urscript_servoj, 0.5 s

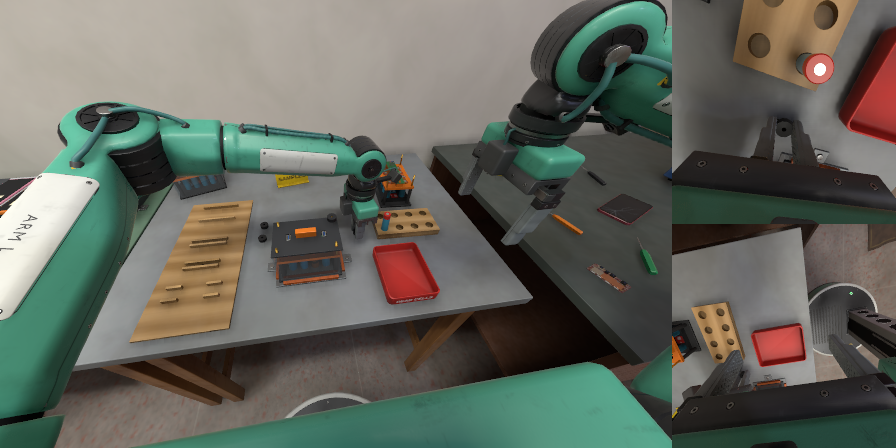R joints 123 68 -89 130 -59 106 -23, 372 -297 215, -1 0 -100, -100 0 1, 110. L joints 104 0 -104 86 105 -77 0, 532 -128 24, 0 0 -100, -99 -13 0, 20. Torso joints 522. Base. Head -8 45. Camera 136 -14 456, 70 -10 -71, -14 -99 0
servoj([2.1440, 1.1788, -1.5446, 2.2666, -1.0326, 1.8484, -0.4055]) # right
rq_move(0) # right
servoj([1.8077, -0.0010, -1.8197, 1.4933, 1.8286, -1.3454, -0.0038]) # left
rq_move(210) # left
set_torso([0.522])
set_base([0.000, 0.000, 0.0000])
set_head([-0.1443, 0.7793])

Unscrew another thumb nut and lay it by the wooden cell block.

servoj([2.1433, 1.1784, -1.5451, 2.2650, -1.0333, 1.8485, -0.4066]) # right
servoj([1.7810, -0.0013, -1.8211, 1.4920, 1.7996, -1.3405, -0.1241]) # left
rq_move(254) # left
set_base([0.000, 0.000, 0.0003])
set_head([-0.1415, 0.7792])
